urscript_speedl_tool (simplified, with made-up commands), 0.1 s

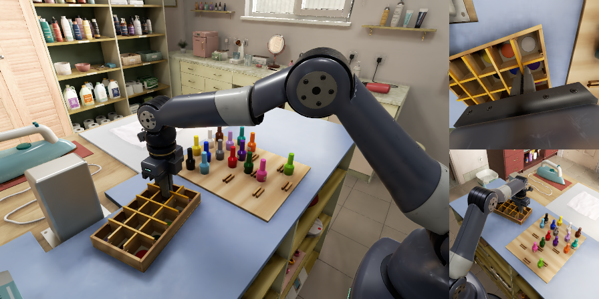R -146 439 516, -1 100 0, 43 0 90, 3. Base. Camera 492, 1 51 86, 100 -2 0

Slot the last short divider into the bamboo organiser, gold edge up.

speedl(in_tool([-0.003, 0.000, 0.020, 0.00, 0.00, 0.00]), a=5)
rq_move(213)
set_base([0.000, 0.000, 0.00])
